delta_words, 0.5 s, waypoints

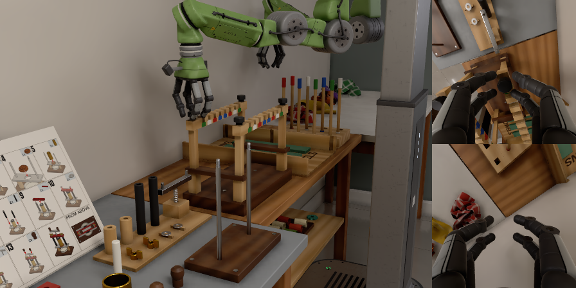R 234 264 2264, -3 100 -2, -90 -3 -44, 33, tips 18 -25 147, 18 25 147, -18 24 146, -18 -25 147. L -67 281 1355, 0 100 1, -65 -1 76, 25, tips 19 21 146, 18 -21 147, -18 -20 146, -18 20 146. Base. Camera 1301, 0 26 96, 100 2 0

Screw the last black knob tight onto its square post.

R right 0 close 1t500499500i500500500m500499501r500501500 L near 1 ccw 61 open 1t500499500i500500500m500500500r500500500
